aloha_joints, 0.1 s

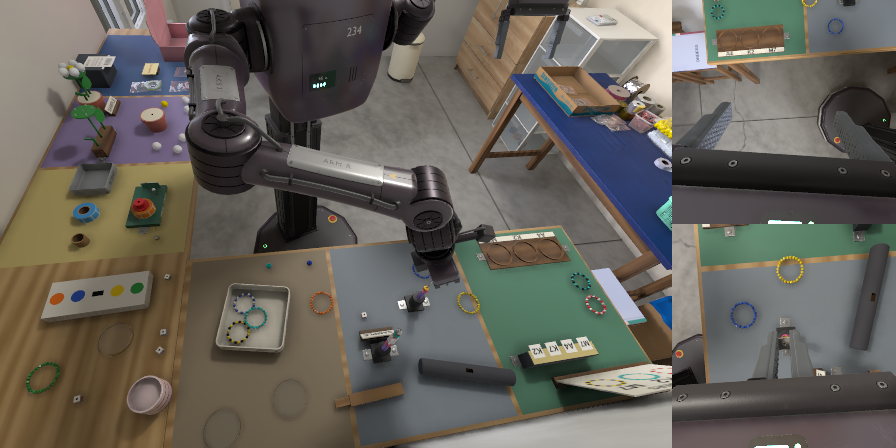R joints 92 19 -98 77 -59 9 -100, 582 34 199, 14 40 -90, 94 -33 0, 11. L joints 62 137 -27 128 -78 48 -100, 285 421 456, 41 -14 -90, -48 -88 -8, 110. Torso joints 778. Base. Camera 705 -348 794, -46 33 -82, 48 87 8
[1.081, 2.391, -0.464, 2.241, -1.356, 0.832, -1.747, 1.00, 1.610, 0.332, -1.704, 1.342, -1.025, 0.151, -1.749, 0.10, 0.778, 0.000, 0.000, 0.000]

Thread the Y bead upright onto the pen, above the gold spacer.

[1.081, 2.391, -0.465, 2.240, -1.356, 0.832, -1.748, 1.00, 1.607, 0.332, -1.705, 1.344, -1.023, 0.148, -1.748, 0.00, 0.778, 0.000, 0.000, 0.000]
